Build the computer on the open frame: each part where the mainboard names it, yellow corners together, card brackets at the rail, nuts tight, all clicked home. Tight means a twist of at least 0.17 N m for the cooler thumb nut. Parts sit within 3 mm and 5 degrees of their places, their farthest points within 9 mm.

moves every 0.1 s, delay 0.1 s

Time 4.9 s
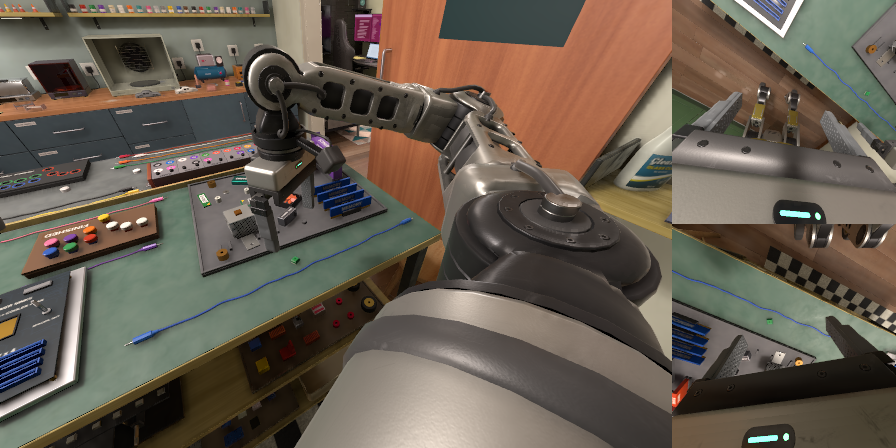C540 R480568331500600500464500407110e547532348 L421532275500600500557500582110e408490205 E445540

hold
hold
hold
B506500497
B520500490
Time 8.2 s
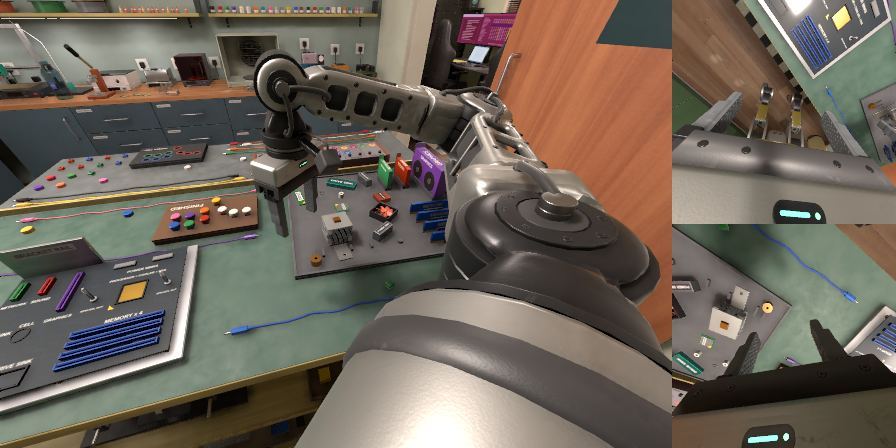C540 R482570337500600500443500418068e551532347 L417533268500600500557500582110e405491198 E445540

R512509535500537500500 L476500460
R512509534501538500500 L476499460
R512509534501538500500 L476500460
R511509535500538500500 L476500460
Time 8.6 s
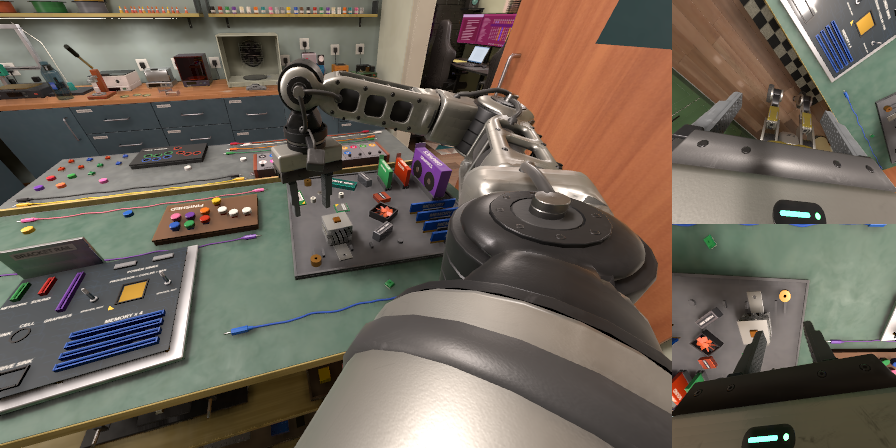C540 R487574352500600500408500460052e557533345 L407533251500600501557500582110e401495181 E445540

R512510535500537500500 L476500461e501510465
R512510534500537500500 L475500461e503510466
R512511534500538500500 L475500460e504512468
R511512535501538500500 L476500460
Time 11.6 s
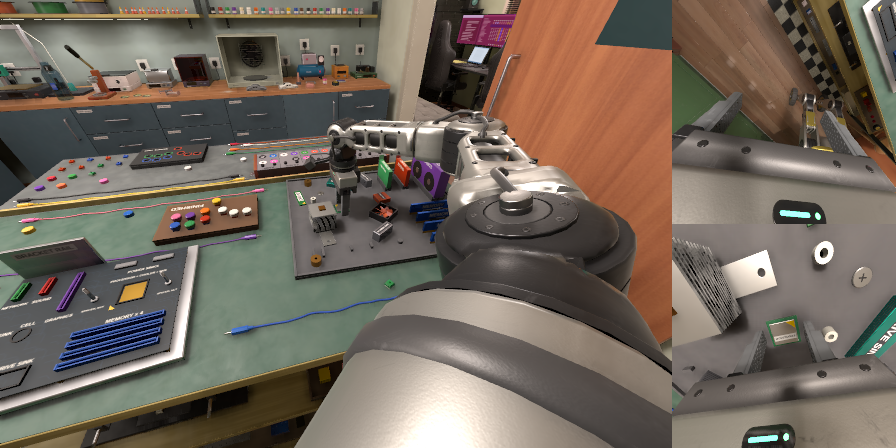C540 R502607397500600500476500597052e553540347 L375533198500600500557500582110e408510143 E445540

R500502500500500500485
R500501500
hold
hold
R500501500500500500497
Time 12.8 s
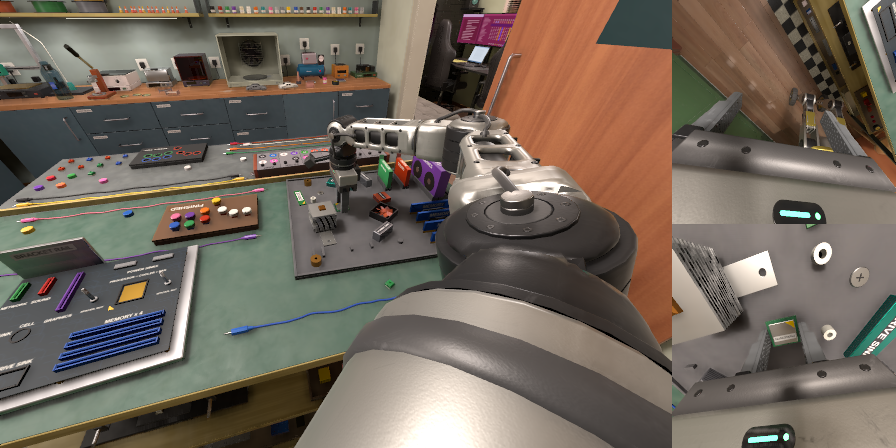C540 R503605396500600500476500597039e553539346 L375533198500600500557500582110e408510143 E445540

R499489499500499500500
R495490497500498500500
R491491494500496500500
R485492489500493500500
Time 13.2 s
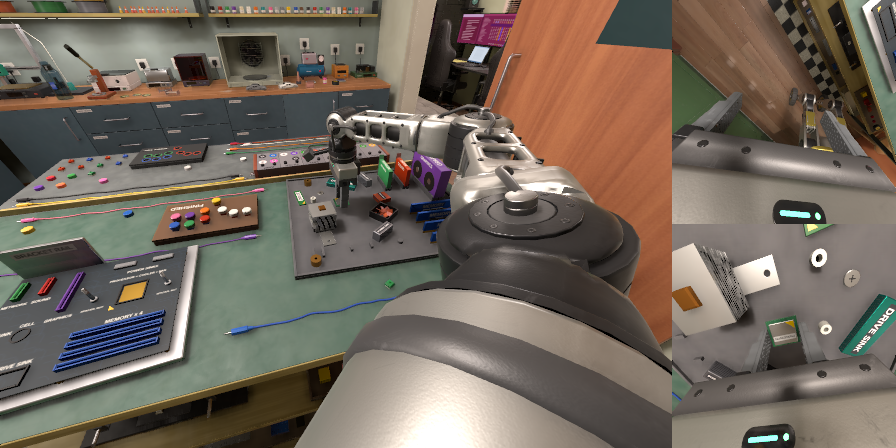C540 R502601396500600500474500597039e554538346 L375533198500600500557500582110e408510143 E445540

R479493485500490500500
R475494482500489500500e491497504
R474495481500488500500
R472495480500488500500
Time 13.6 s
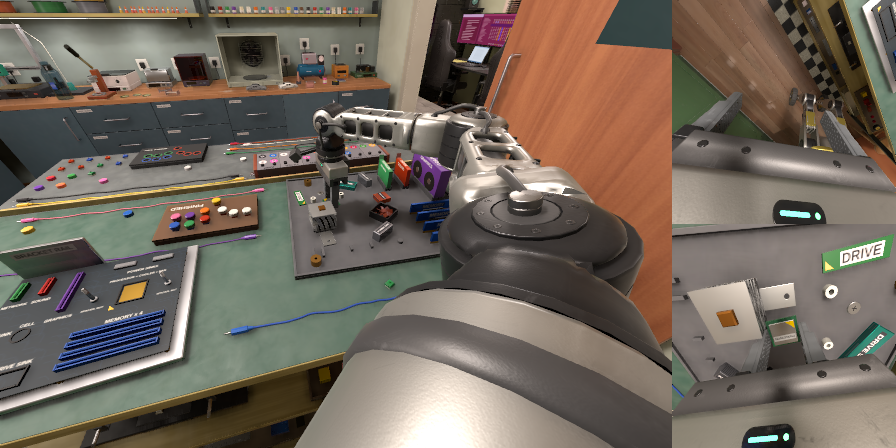C540 R494598390500600500462500593039e552538347 L375533198500600500557500582110e408510143 E445540

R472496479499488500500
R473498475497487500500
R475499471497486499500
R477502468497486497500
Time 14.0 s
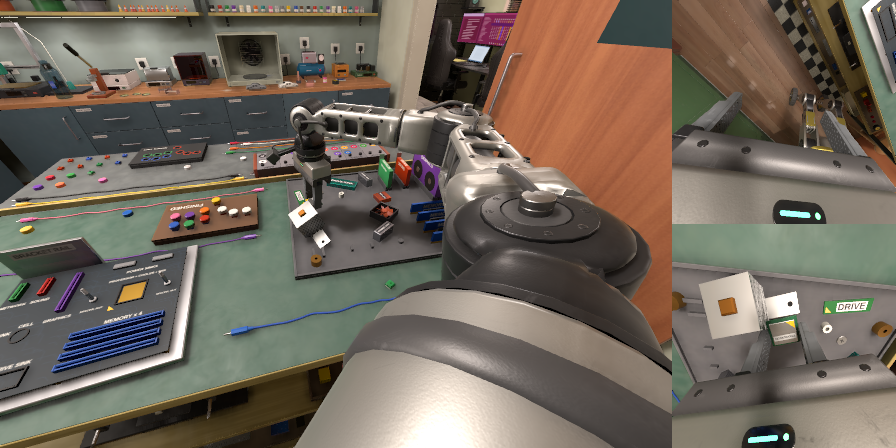C540 R482594384498600503447496585039e547537348 L375533198500600500557500582110e408510142 E445540

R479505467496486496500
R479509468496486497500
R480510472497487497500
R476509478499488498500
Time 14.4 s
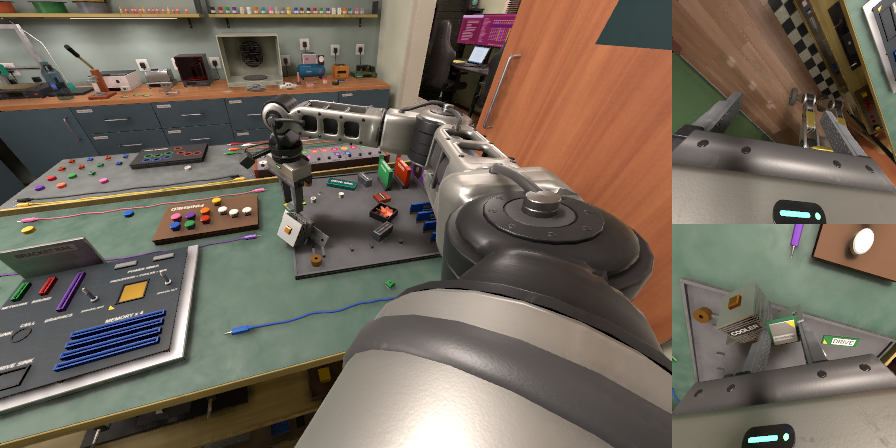C540 R470590374499600501432498573039e539538350 L375533198500600500557500582110e408510143 E445540

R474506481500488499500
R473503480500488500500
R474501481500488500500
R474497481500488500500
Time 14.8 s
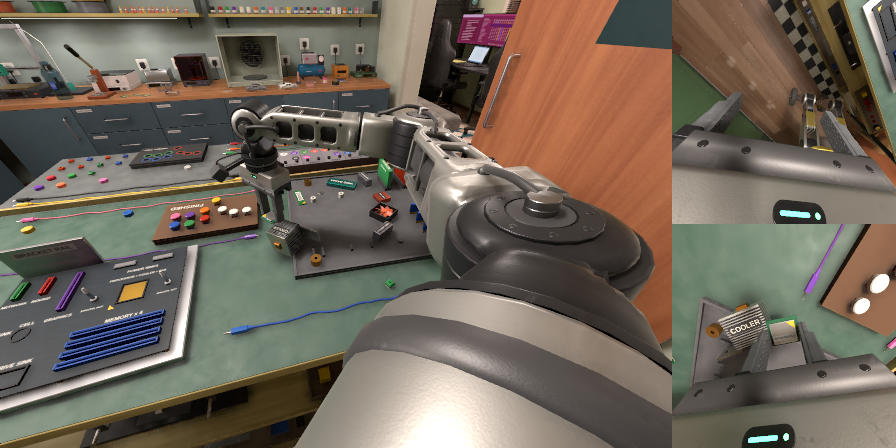C540 R459591365500600500420500560039e530539350 L375533198500600500557500582110e408510143 E445540

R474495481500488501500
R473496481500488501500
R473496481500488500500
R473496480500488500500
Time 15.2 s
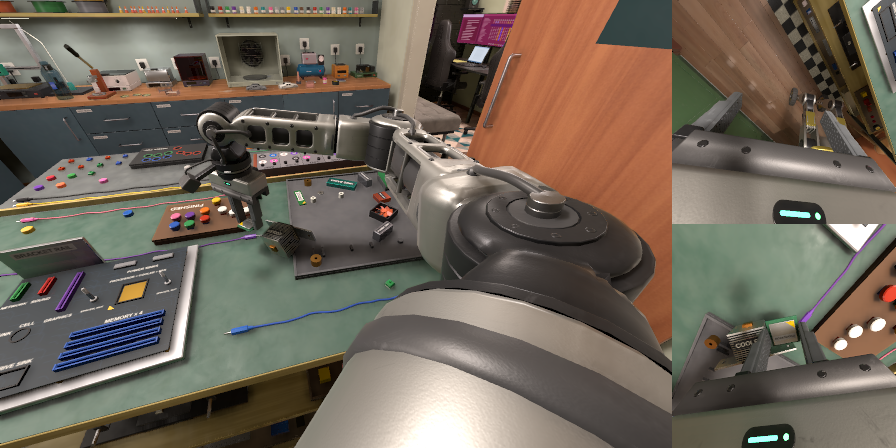C540 R448589356500600500410500544039e520540350 L375532198500600500557500582110e408510143 E445540

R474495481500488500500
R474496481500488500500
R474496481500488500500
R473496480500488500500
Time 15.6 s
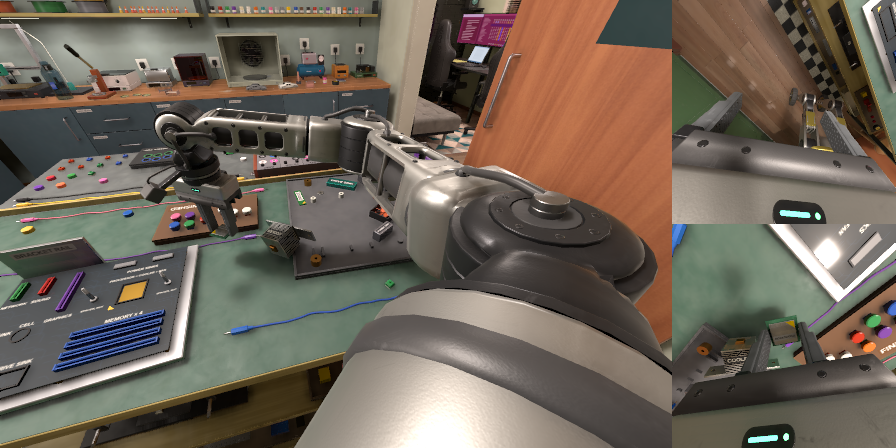C540 R437588348500600500404500528039e509540348 L375533198500600500557500582110e408510143 E445540

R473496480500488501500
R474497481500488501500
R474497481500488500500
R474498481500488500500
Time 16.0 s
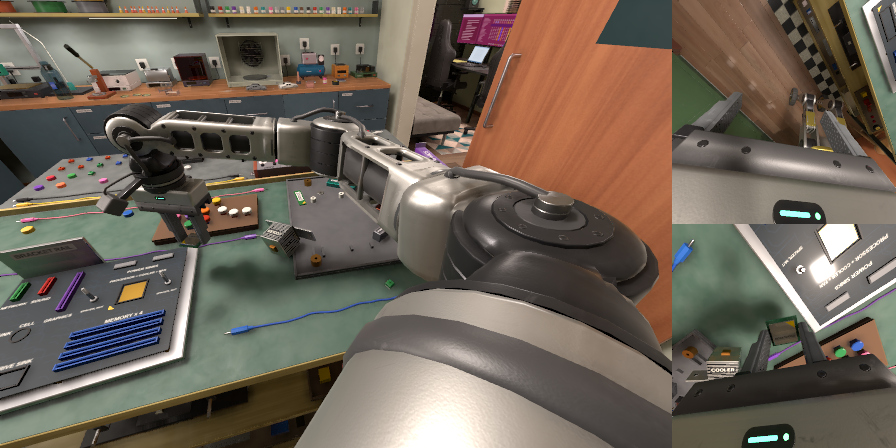C540 R426586339500600500400500510039e497539343 L375533198500600500557500582110e408510143 E445540

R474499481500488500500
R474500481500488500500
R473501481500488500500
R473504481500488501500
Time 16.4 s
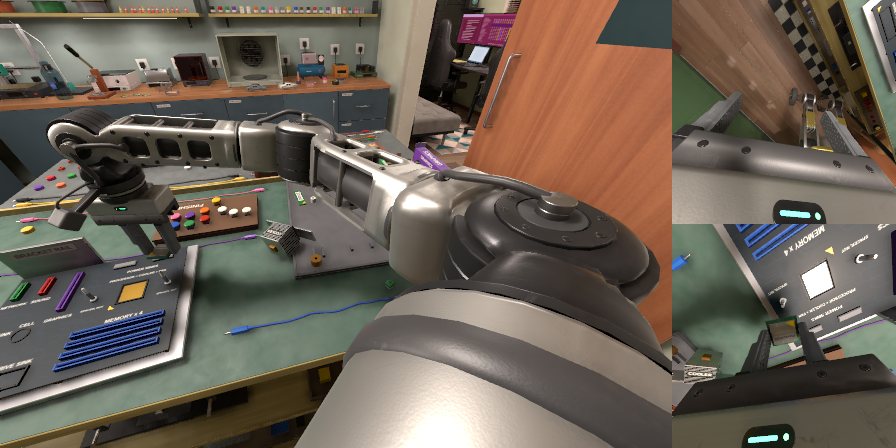C540 R414585331500600500400500492039e486538337 L375533198500600500557500582110e408510143 E445540

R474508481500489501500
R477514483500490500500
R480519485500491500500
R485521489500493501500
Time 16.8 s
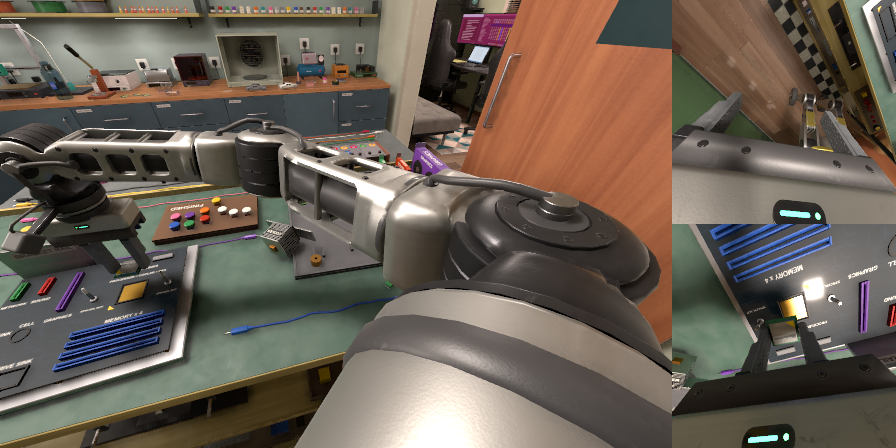C540 R404589323500600500403500475039e475538328 L375533198500600500557500582110e408510143 E445540

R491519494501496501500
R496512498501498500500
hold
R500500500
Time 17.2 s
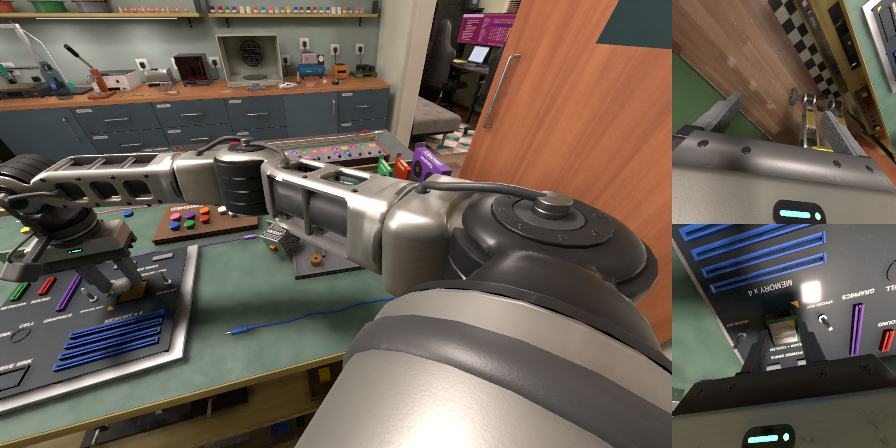C540 R399597320500600500405500468039e471541322 L375533198500600500557500582110e408510143 E445540

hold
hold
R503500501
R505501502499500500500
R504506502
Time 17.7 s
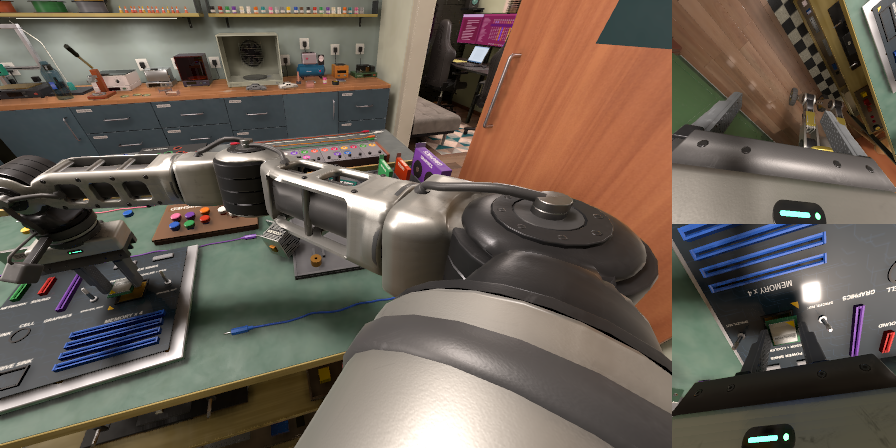C540 R399597320500600501405500468039e472541323 L375533198500600500557500582110e408510143 E445540

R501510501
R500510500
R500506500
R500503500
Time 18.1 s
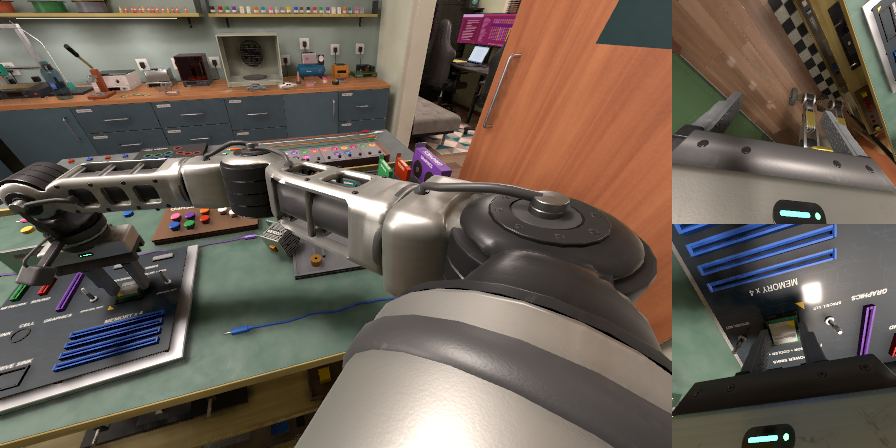C540 R400600320500600500405500468039e473543324 L375533198500600500557500582110e408510143 E445540

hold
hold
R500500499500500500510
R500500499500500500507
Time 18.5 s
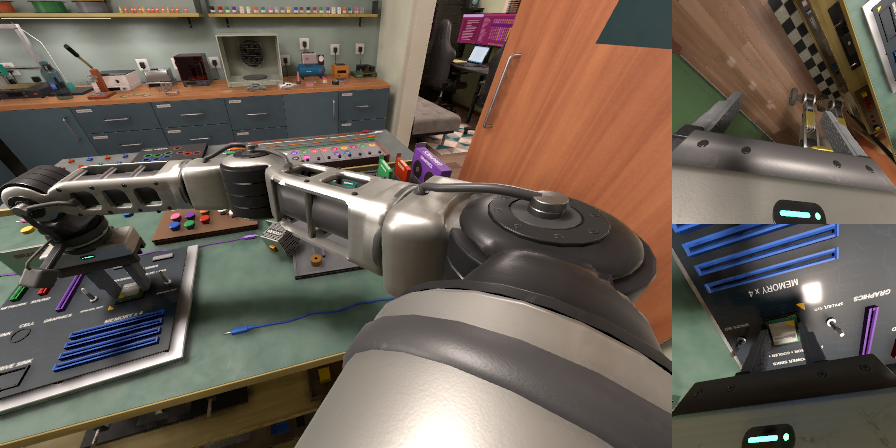C540 R400601320500600500405500468039e472543324 L375533198500600500557500582110e408510143 E445540

hold
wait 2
R500496500
R500493500
R500494500
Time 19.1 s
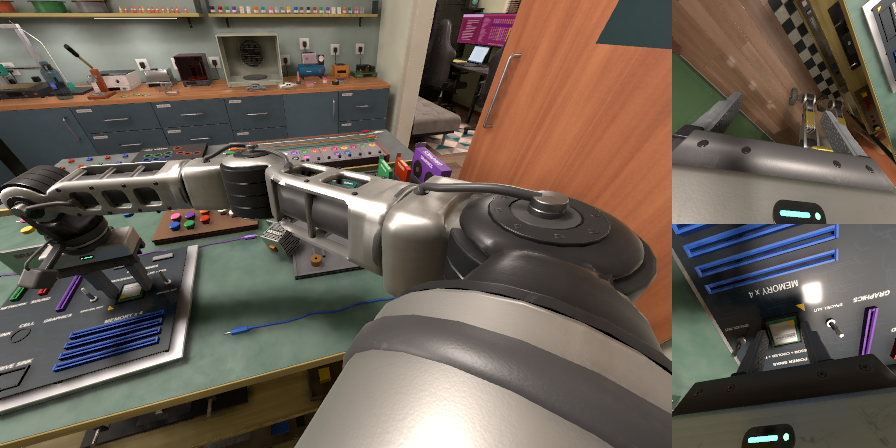C540 R400600320500600500405500468046e473543324 L375533198500600500557500582110e408510143 E445540

hold
hold
R500500500500500500470
hold
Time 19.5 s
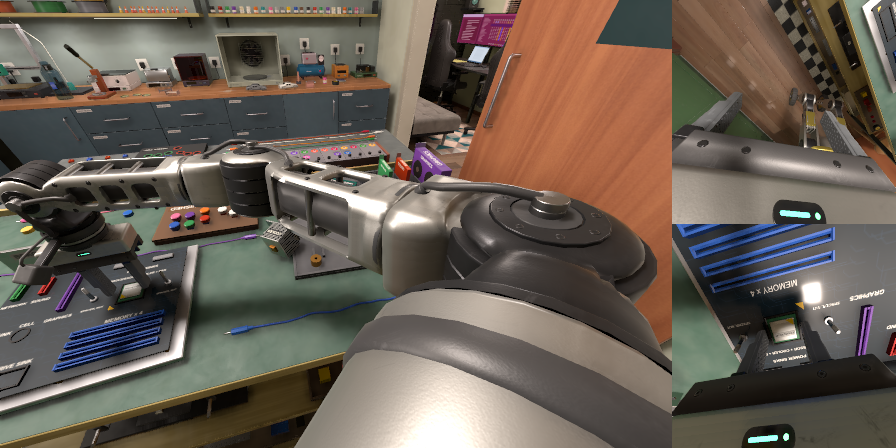C540 R400599320500600500405500468046e473542324 L375533198500600500557500582110e408510143 E445540

hold
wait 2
R500502500
R500505500
R500507500
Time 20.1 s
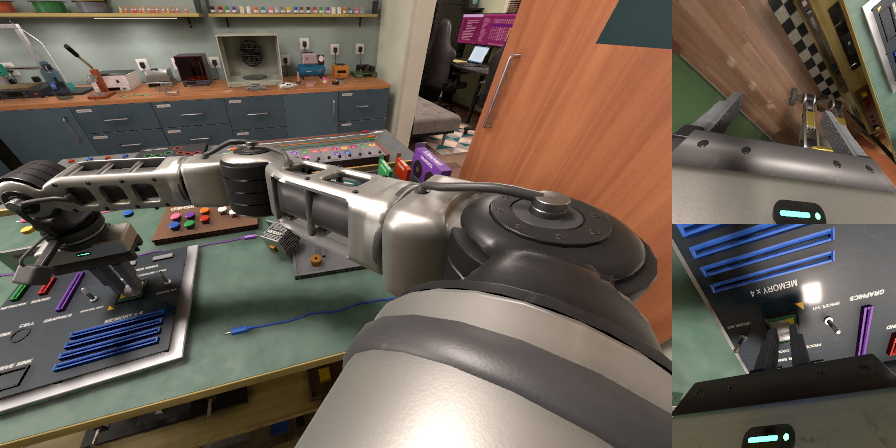C540 R400599320500600500405500468016e473542324 L375533198500600500557500582110e408510143 E445540

R500507500
hold
hold
hold
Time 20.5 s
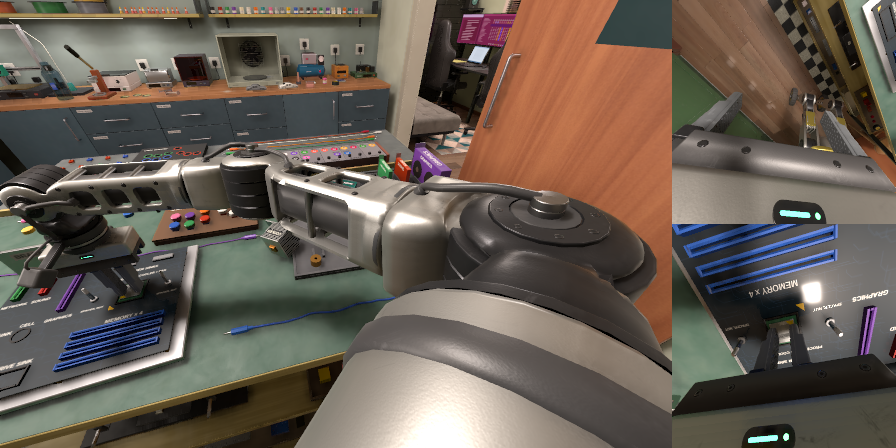C540 R400600320500600500405500468016e472543324 L375533198500600500557500582110e408510143 E445540

R500501500
R500497500
R501489500
R502481500
R509476502500503500500
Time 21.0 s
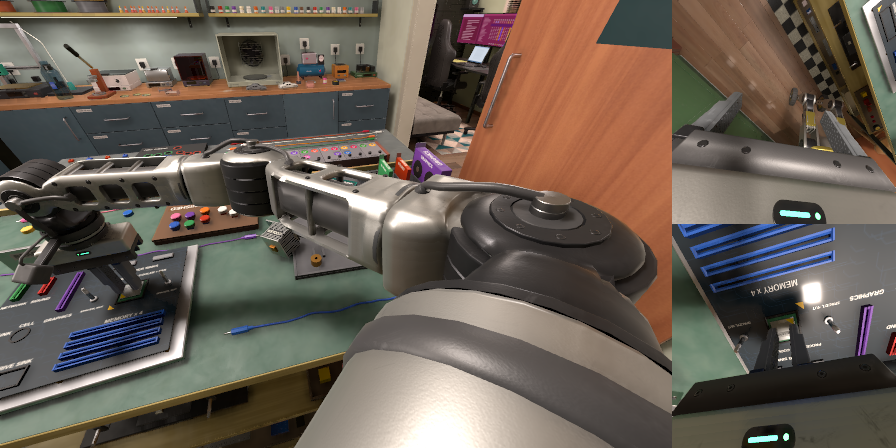C540 R401597320500600500405500468016e473542324 L375533198500600500557500582110e408510143 E445540

R518476505500506500503
R531480508500509500500
R541484510500511500500
R548489512500513500500
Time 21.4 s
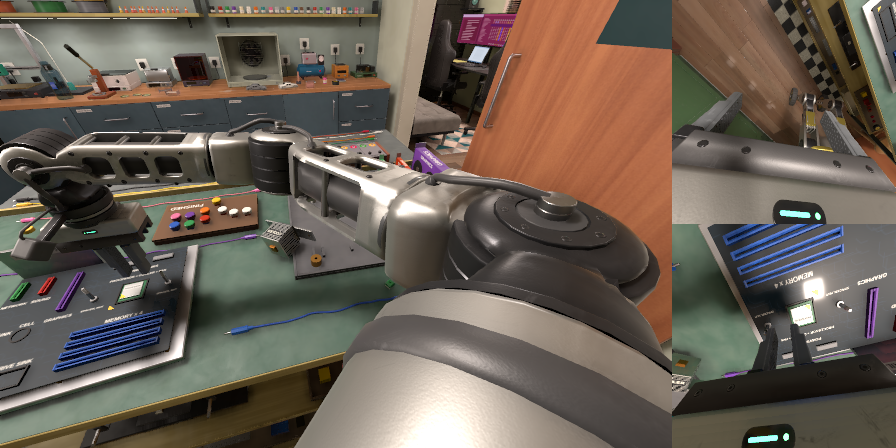C540 R410588323500600500403500478019e480539332 L375533198500600500557500582110e408510143 E445540

R552493513500514499500
R553497513499515499500
R553499513499515499500
R553501513500515500500
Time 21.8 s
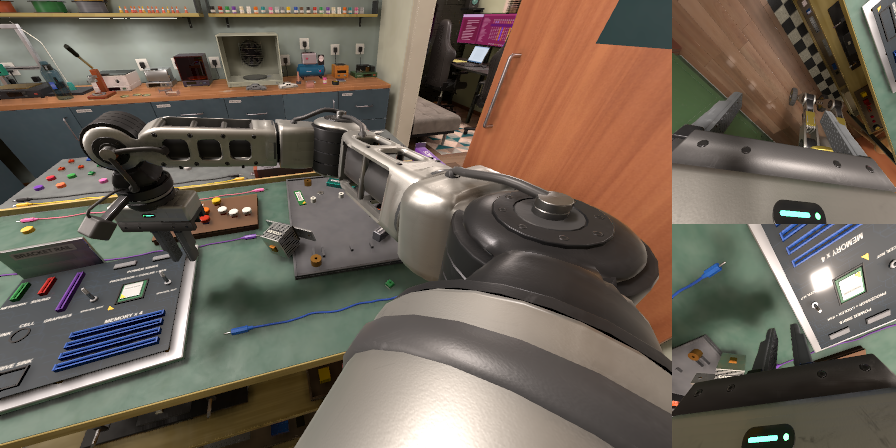C540 R432585328499600500400499498019e499539344 L375533198500600500557500582110e408510143 E445540

R553502513500515500500
R553503512499515499500
R553503512499515499500
R553503513500515499500
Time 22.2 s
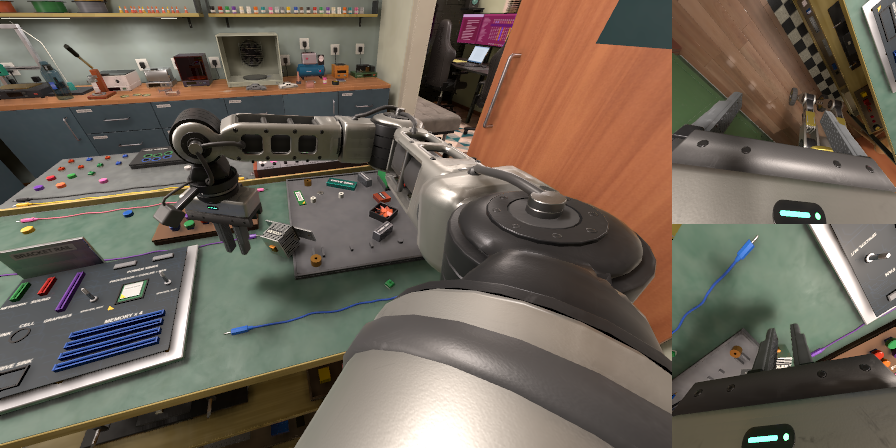C540 R455586334499600500402499520019e522539350 L375533198500600500557500582110e408510143 E445540

R553504513500515499500
R552504513499515500500
R553504513499515500500
R553504513500515499500
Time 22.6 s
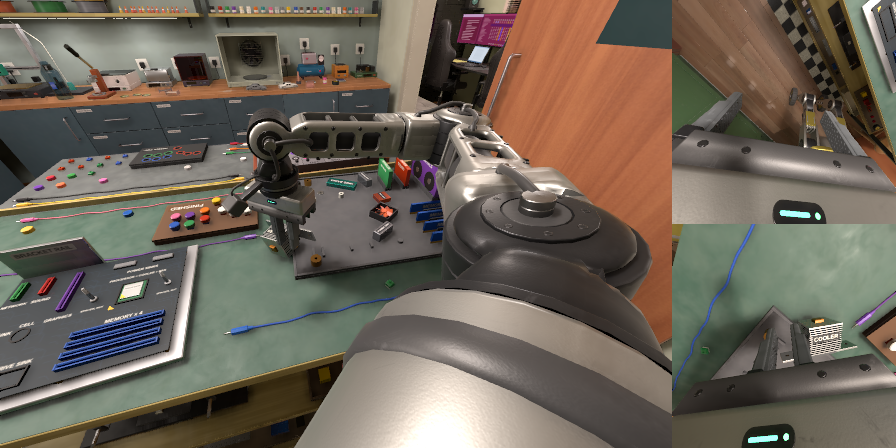C540 R477587340499600500409499542019e546537349 L375533198500600500557500582110e408510143 E445540

R552504512500514499500
R552504513500514500500
R553504513500515500500
R553504513500515499500e541487467
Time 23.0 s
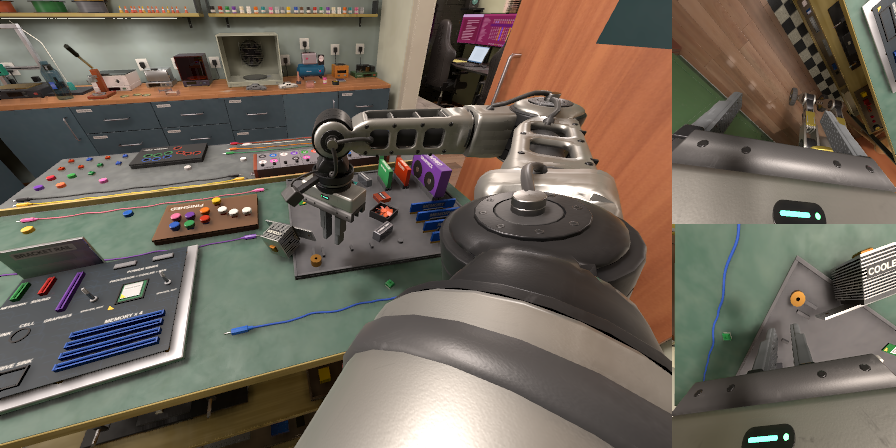C540 R500589345499600500420499560019e569531339 L375533198500600500557500582110e408510143 E445540

R552504513500515499500
R552504513500515500500
R553504513500514500500
R552503513500514500500
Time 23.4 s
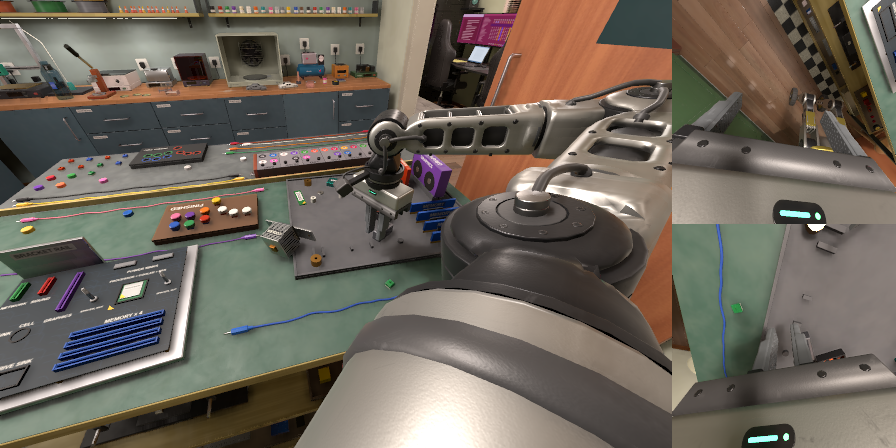C540 R523591351499600500436500577019e586525324 L375533198500600500557500582110e408510143 E445540

R552503512500515499500e519492467
R552504513500515499500e516496470
R552504513500515500500e513497473
R553504513500515500500e510496476
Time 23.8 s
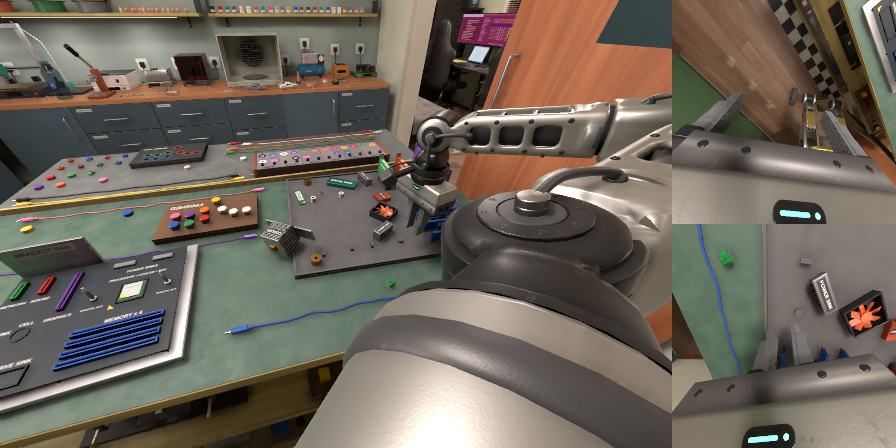C540 R545592357500600500454500589019e595522309 L375532198500600500557500582110e408510143 E445540

R552503512500514500500e507499481
R547503511500513499500
R540503510500511499500
R528503507500508500500
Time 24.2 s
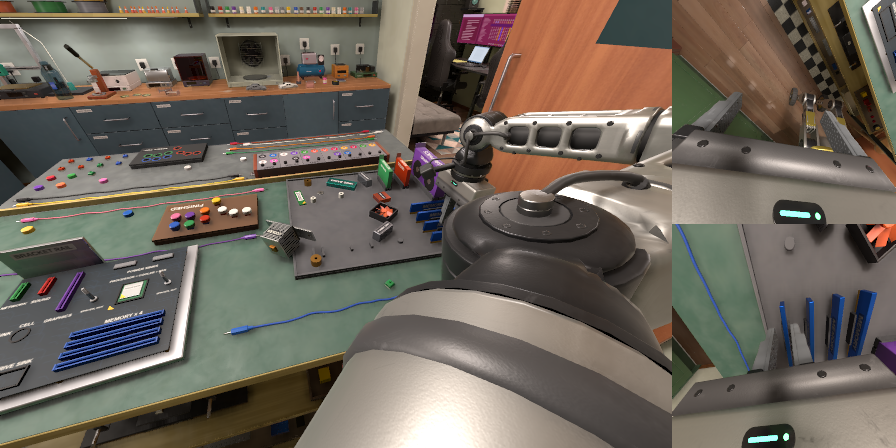C540 R566594362500600500473500596019e598521301 L375533198500600500557500582110e408510143 E445540

R517502504500505500500
R508501502
hold
hold
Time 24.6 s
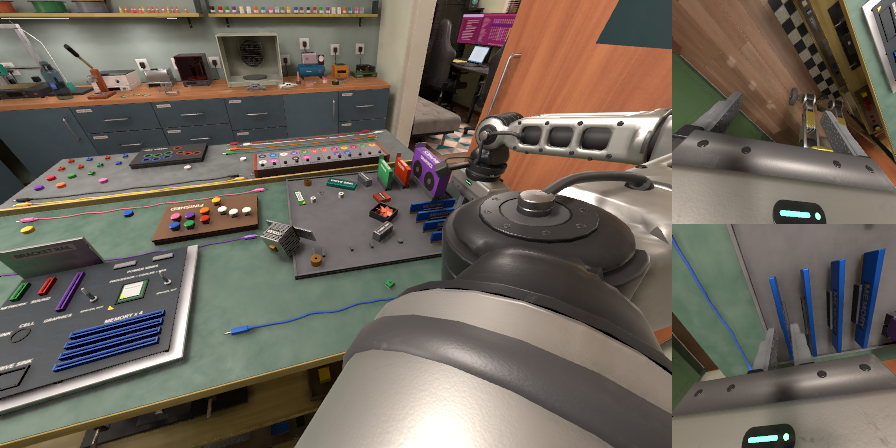C540 R573595363500600499479500598019e599521299 L375533198500600500557500582110e408510143 E445540

hold
R500509500
R500517500501500500500
R500517500
R500511500
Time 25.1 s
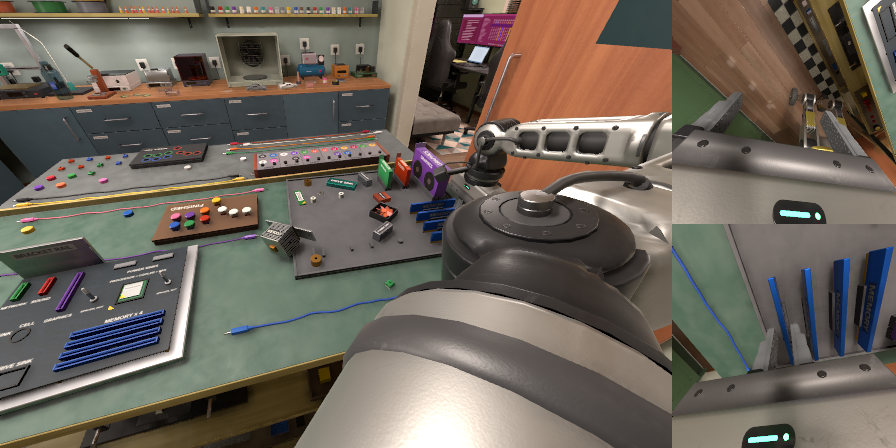C540 R573598363500600500479500598019e599521300 L375533198500600500557500582110e408510143 E445540

R500505500
R500502500
hold
hold
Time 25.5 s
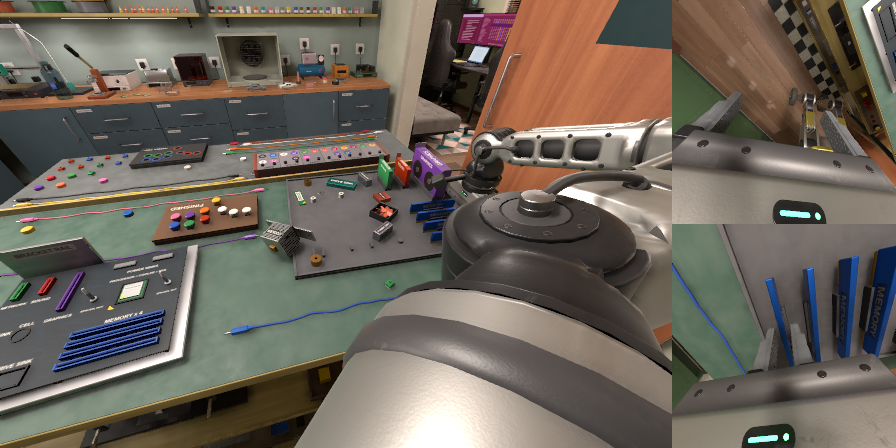C540 R573601363500600500479500598019e599522300 L375533198500600500557500582110e408510143 E445540

R500500500500500500481
hold
hold
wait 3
R500498500
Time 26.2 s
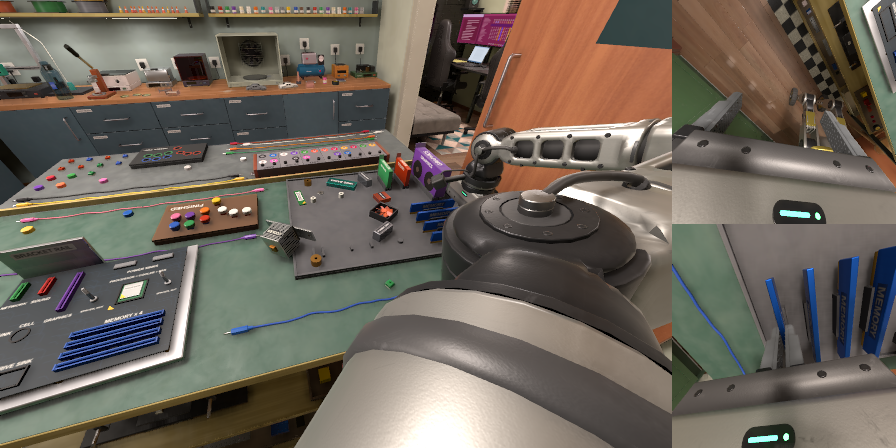C540 R573601363500600500479499598006e599522300 L375533198500600500557500582110e408510143 E445540

R500490500e501500497
R499481500e501498496
R494479498e501496495
R488482495e500495497
